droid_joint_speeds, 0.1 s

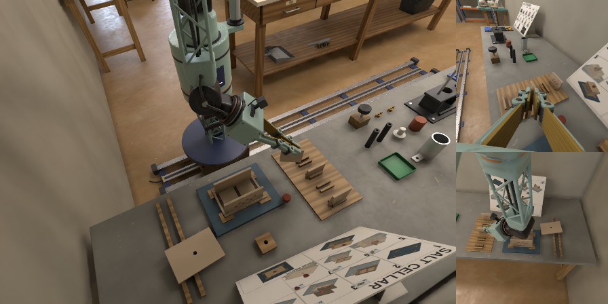R joints 18 44 124 -88 -48 16, 753 25 944, 38 65 -65, 86 -51 0, 7. Torso joints 155. Camera 1120 -336 1575, -57 21 -79, 43 90 -7

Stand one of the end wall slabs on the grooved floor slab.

[0.08, -0.07, 0.28, 0.84, -0.02, -0.34, 1.00, 0.000]
